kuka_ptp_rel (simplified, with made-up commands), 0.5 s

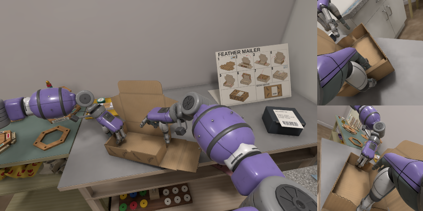R joints 103 48 -72 92 114 -55 -49, 546 -86 120, 5 26 -97, 17 95 26, 72, tips 15 -12 123, 15 106 124, 6 44 74, -10 41 67. L joints 107 43 -87 86 109 -56 -57, 535 99 30, 2 -1 -100, -1 100 -1, 4, tips 17 -35 123, 23 -55 124, 5 -55 122, -10 -43 54. Torso joints 333. Base. Camera 146 -297 558, 75 34 -57, 37 -93 -7

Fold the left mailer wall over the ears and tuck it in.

R: PTP_REL {A1 -0.01, A2 0.33, A3 0.02, A4 0.56, A5 -0.07, A6 0.16, A7 0.21}
R: GRIP(71.7)
L: PTP_REL {A1 0.62, A2 -0.44, A3 -0.66, A4 0.48, A5 -1.24, A6 -0.25, A7 1.56}
L: GRIP(0.0)
L: SET_thumb({thumb_x -1.1, thumb_y 6.6, thumb_z 3.2})
L: SET_index({index_x 1.2, index_y -3.7, index_z 1.9})
L: SET_middle({middle_x 0.1, middle_y -3.4, middle_z 1.4})
